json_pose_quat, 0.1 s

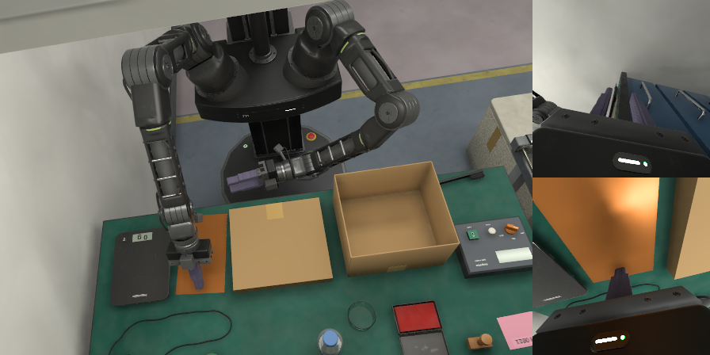R 646 -260 817, 44 -3 -90, 8 100 0, 0. L 340 -152 802, 14 -99 0, 0 0 -100, 40. Camera 1009 28 1969, -50 -5 -86, 9 99 -12
{"right": {"position": [0.646, -0.260, 0.817], "rotation": [0.224, 0.038, 0.974, -0.007], "gripper": 0.000}, "left": {"position": [0.340, -0.152, 0.802], "rotation": [0.049, -0.049, 0.706, -0.705], "gripper": 0.040}}

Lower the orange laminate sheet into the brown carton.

{"right": {"position": [0.609, -0.261, 0.812], "rotation": [0.217, 0.038, 0.975, -0.007]}, "left": {"position": [0.339, -0.152, 0.802]}}
